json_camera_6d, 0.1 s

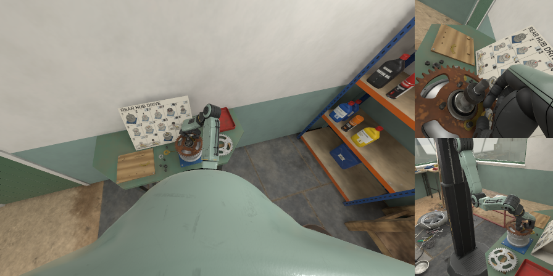R -102 -6 892, 0 53 85, -98 -17 10, 7, tips 22 38 129, 24 75 131, 8 52 90, -14 48 80. Base. Head -3 58. Camera 894, 0 -53 -85
{"arm": {"position": [-0.102, -0.006, 0.892], "rotation": [-0.196, 0.831, -0.520, -0.981, -0.167, 0.102], "gripper": 0.007, "thumb": [0.022, 0.038, 0.129], "index": [0.024, 0.075, 0.131], "middle": [0.008, 0.052, 0.090], "ring": [-0.014, 0.048, 0.080]}, "base": [0.000, 0.000, 0.000], "head": [-0.055, 1.013]}

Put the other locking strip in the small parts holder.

{"arm": {"position": [-0.102, -0.006, 0.892], "rotation": [-0.196, 0.832, -0.520, -0.981, -0.167, 0.102], "gripper": 0.004, "thumb": [0.022, 0.041, 0.129], "index": [0.024, 0.072, 0.131], "middle": [0.008, 0.052, 0.090], "ring": [-0.014, 0.048, 0.080]}, "base": [0.000, 0.000, 0.000], "head": [-0.054, 1.013]}
